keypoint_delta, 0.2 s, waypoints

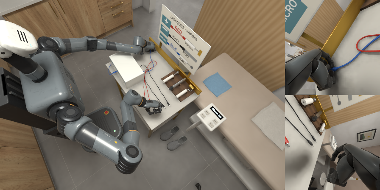R 90 902 264, 29 81 -50, 94 -15 31, 10, tips 17 28 108, 26 65 109, 6 44 75, -13 40 66. L 72 1020 877, 0 97 23, -95 7 -30, 0, tips 15 -36 106, 25 -55 109, 6 -44 65, -13 -41 57. Base. Camera 1827, 0 92 40, 100 0 0

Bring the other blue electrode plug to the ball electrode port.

R499499499497502499505500502t500500500i500501500m500500500r500501500 L507484478504501502505501498t504496499i499506496m500499498r500499499 B500500500
